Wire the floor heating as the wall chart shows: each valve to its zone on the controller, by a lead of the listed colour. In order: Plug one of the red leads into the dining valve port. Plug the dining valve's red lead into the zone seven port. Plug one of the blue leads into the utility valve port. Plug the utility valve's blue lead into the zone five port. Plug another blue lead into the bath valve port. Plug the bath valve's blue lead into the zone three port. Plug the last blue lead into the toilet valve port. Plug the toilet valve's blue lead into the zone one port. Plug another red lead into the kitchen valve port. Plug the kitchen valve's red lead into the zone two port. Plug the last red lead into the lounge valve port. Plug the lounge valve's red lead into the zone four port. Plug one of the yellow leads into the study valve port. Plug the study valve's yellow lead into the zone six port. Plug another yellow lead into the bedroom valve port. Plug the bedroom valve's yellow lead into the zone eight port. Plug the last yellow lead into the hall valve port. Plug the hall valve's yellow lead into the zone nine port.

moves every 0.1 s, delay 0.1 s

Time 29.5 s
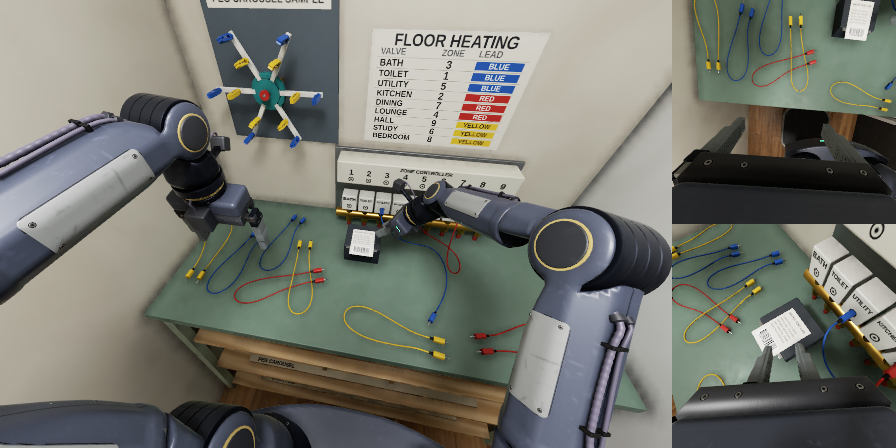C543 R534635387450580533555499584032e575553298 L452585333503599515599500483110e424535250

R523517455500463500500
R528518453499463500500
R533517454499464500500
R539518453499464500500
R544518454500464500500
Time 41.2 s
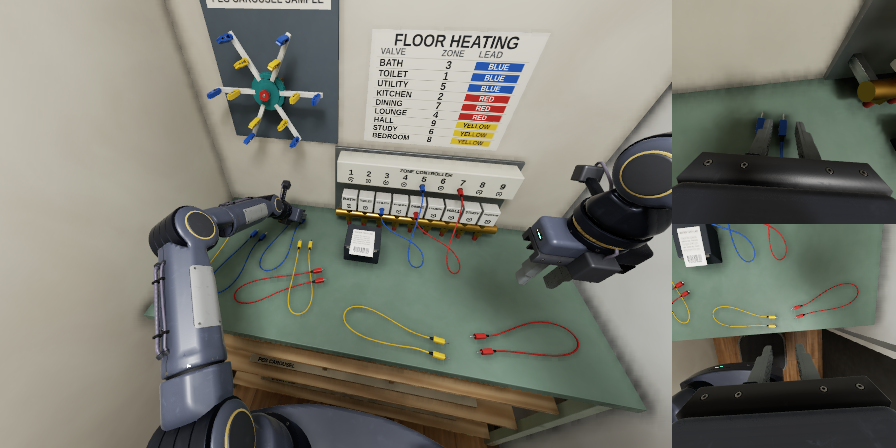C543 R581585311503599514599500483032e599544228 L464662439529571564591500459032e428584334

L504522507
L502520503501501500468
L500512500
L499504499500500500500
hold
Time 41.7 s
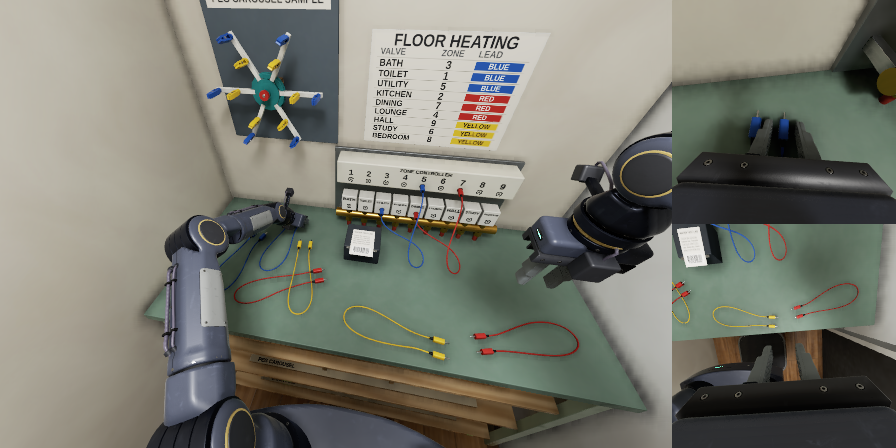C543 R581585311503599514599500483032e599544228 L466672442530570565591500458032e429593338

hold
hold
L500497499
L500485499
L500468498
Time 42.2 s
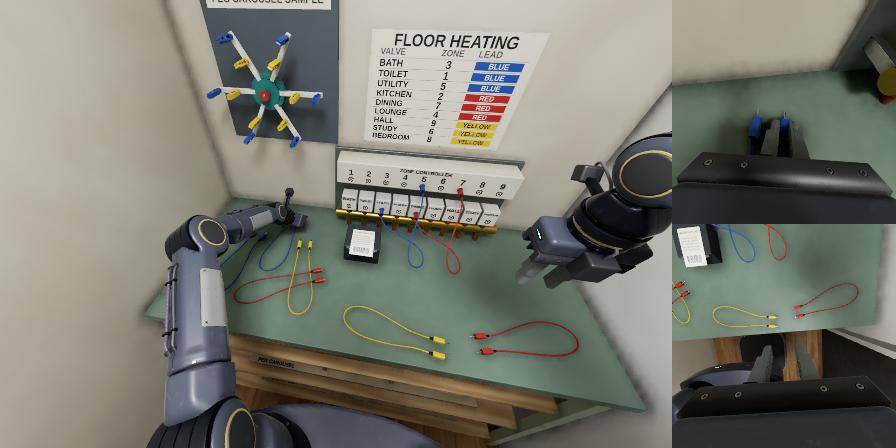C543 R581585311503599514599500483032e599543228 L466671442529571564591500458013e429593338

L498453493501499500500
L496446487
L493443477502498499500
L491444467503498498500
L488447459504497498500
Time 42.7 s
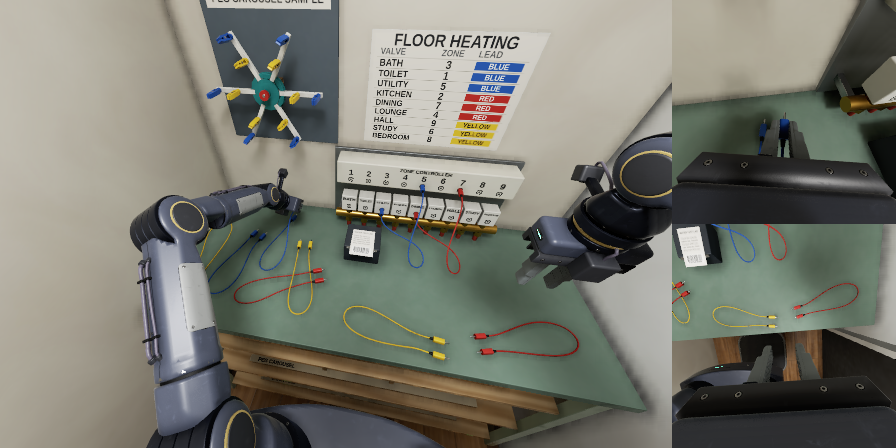C543 R581585311503599514599500483032e599544228 L464646435528569567592500461013e427574329

L487449456504497498500
L488449456504497498500
L488446458504496498500
L489444463504497498500
L491439467505497498500
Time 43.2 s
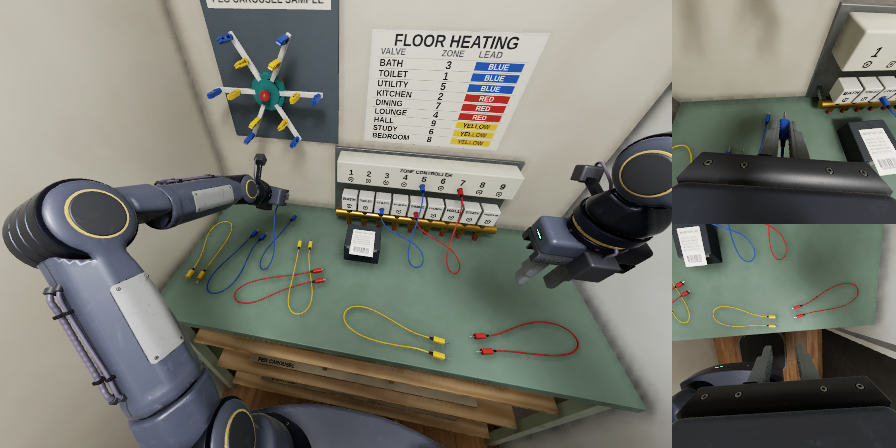C543 R581585311503599514599500483032e599543228 L457618413526562574594500467013e423549304

L492437472506497498500
L495433477506497498500
L495433482506497498500
L496429486507497498500
L498430489507497498500
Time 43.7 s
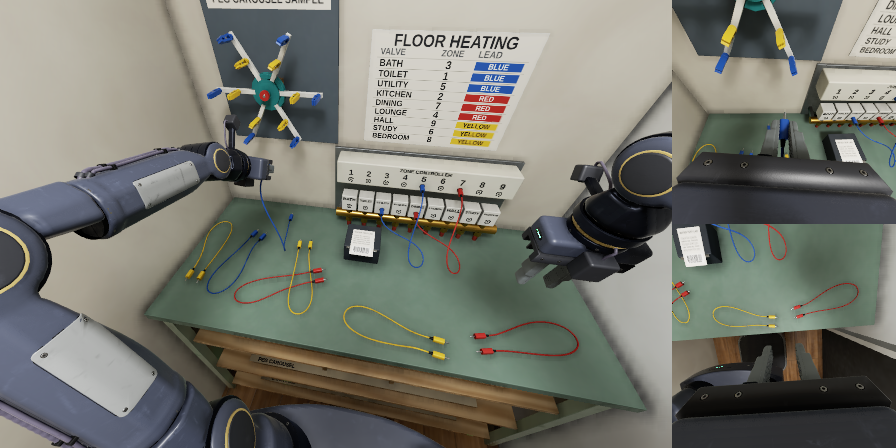C543 R581585311503599514599500483032e599543228 L454584400524553582596500472013e423537279

L498431491507497498500
L498429492508498498500
L499431492508498498500
L502429492508497498500
L508433490507497498500
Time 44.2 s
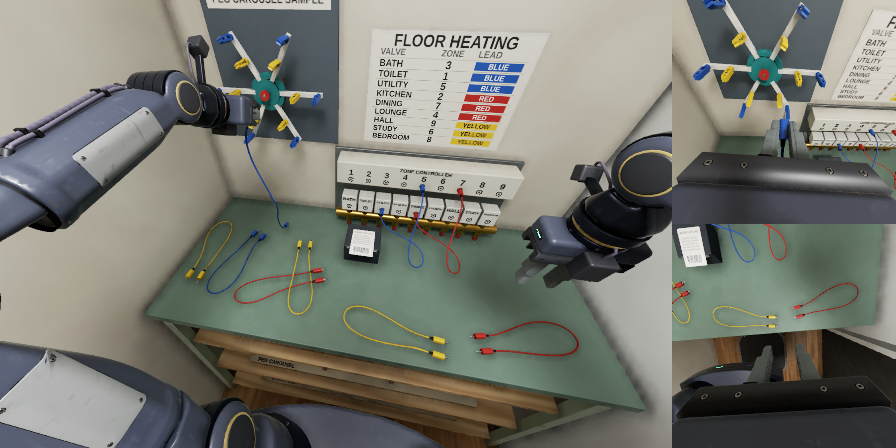C543 R581585311503599514599500483032e599543229 L453547396521540589597500477013e426534268

L521440486506497499500
L536449483506498499500
L551469481504498499500
L561487481
L565499481501499500500
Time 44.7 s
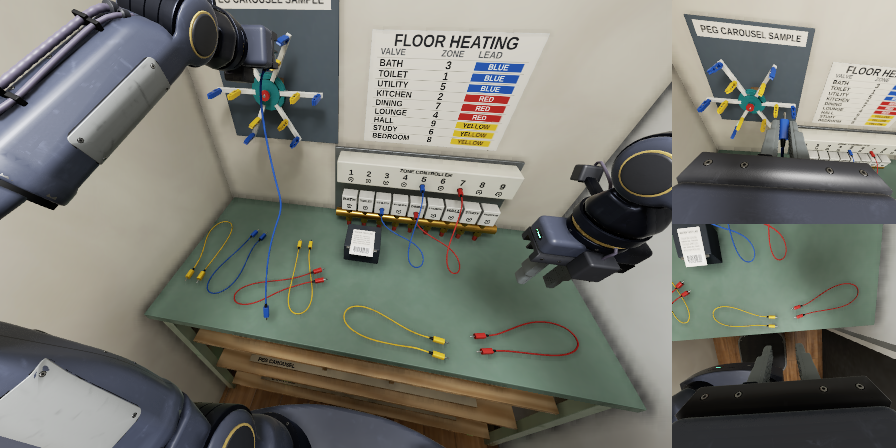C543 R581585311503599514599500483032e599543229 L471522389518532593598500481013e426534270

L566504481
L565506481e515501527
L564506481e521502531
L564506481
L564505481
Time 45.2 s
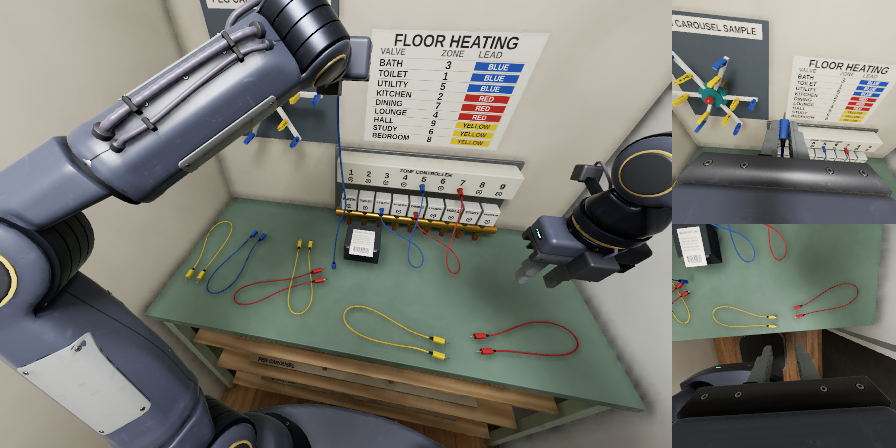C543 R581585311503599514599500483032e599543228 L506525379517532593598500482013e434535282

L565505481
L566506481501499500500
L563510482500499500500
L558517483
L535534489498500500500
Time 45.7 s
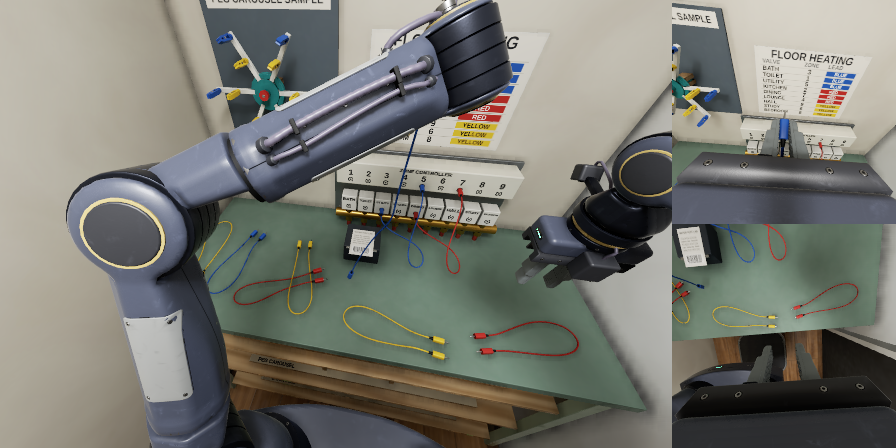C543 R581585311503599514599500483032e598543228 L540529370516532593599500483013e457536294

L510552496496500501500e500504508
L482559505494500501500e477501507
L466558509494500501500
L459554510494500501500
L458555510494500501500
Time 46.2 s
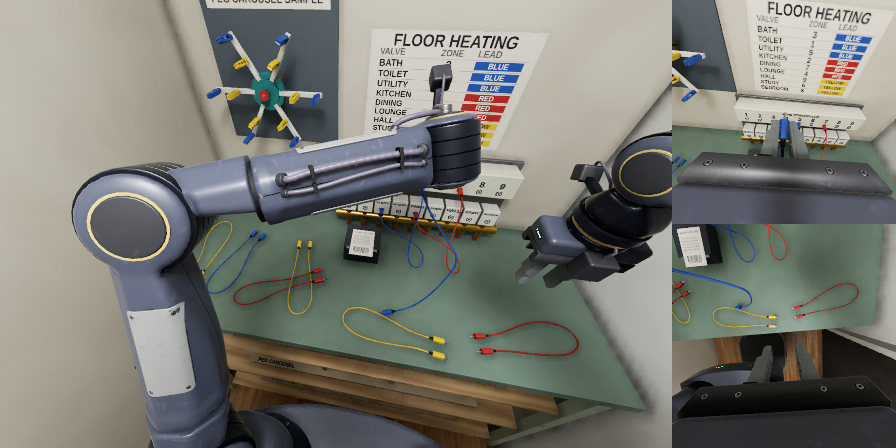C543 R581585311503599514599500483032e598543228 L538556371516539591599500483013e455537297

L460555511494500501500
R499499499 L461555512493500501500
L462557515493500501500
L466557517493500501500
L471558520493500501500
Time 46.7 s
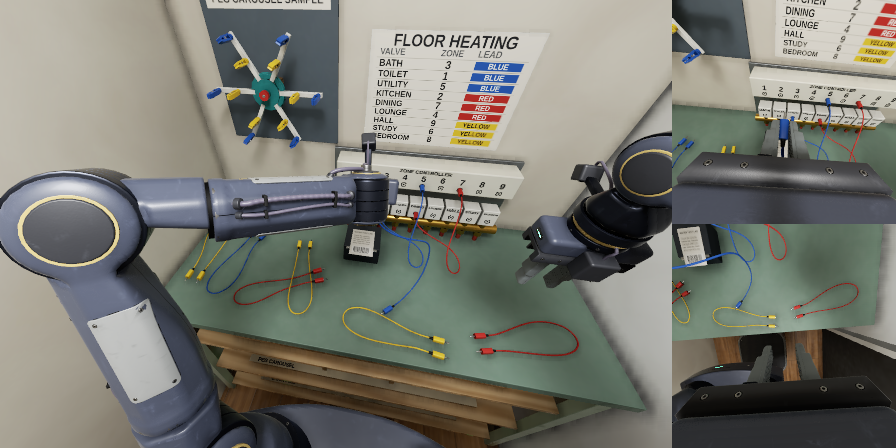C543 R581585311503599514599500483032e599543228 L518587379515549586599500483013e442537294

L476558522493500501500e496512523
L481560525493500502500
L485559528492500502500
L492558531492500501500
L496556533492500501500
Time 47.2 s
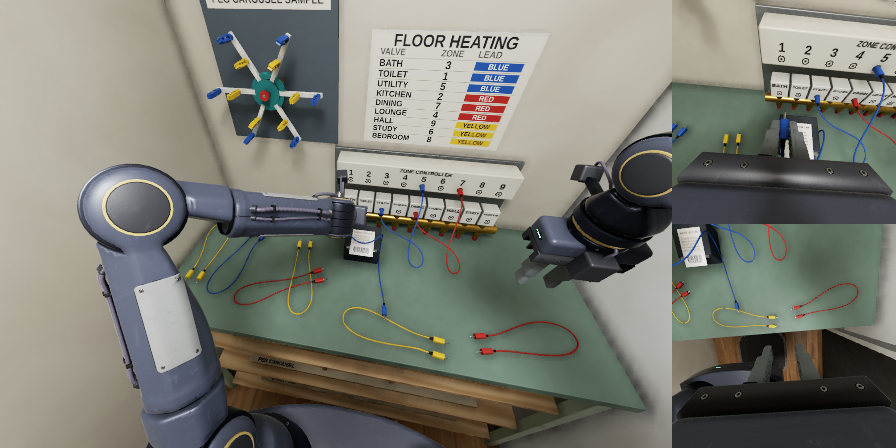C543 R581585311503599514599500483032e599543228 L507619392513561578599500483013e441545307

L499554535493500501500
L500545532494500501500
L499526519
L499508506499501500500
hold
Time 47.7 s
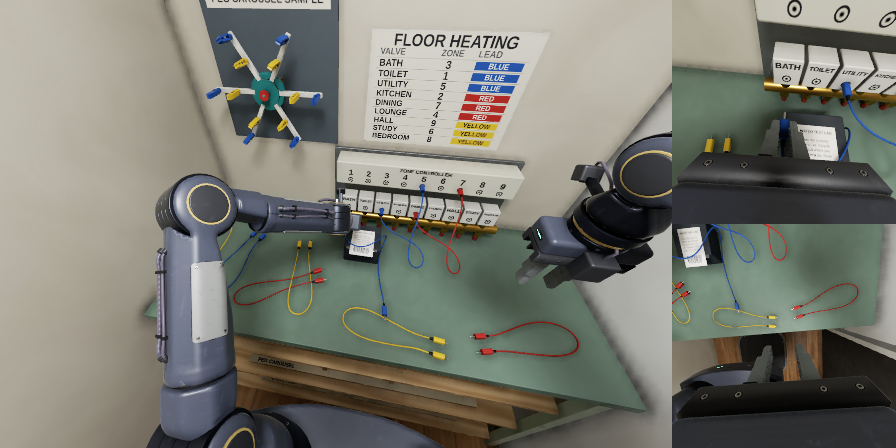C543 R581585311503599514599500483032e599544228 L507641407512569571599500483013e447559324

L500497499500500500500
hold
L501501502
L502508513499500500500
L503515526
